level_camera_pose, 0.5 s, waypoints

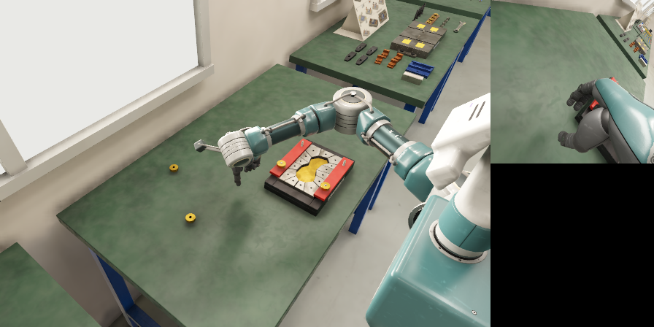R 4 754 739, 2 100 0, 25 0 97, 45, tips 15 17 125, 24 77 125, 6 77 125, -10 40 66, -21 39 60. Base. Camera 1696, 2 69 72, 100 -2 0
R501688435502600500525500597045t500500500i500500500m500500500r500500500l500500500 B500500500

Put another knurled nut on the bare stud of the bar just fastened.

R475692418501600500523500597045
